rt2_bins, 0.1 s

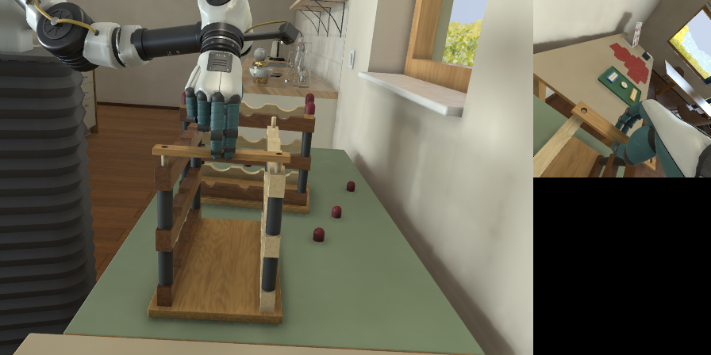R 424 -690 291, -2 1 -100, -23 -97 -1, 19, tips 15 29 124, 24 63 125, 6 63 125, -10 38 59, -21 40 53. Base. Camera 310 -1295 455, 28 91 -32, 96 -27 7

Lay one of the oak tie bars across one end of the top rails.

0 128 128 127 128 128 128 244 128 128 128 128 128 128 128 128 128 128 128 128 128 128 128 128 128 128
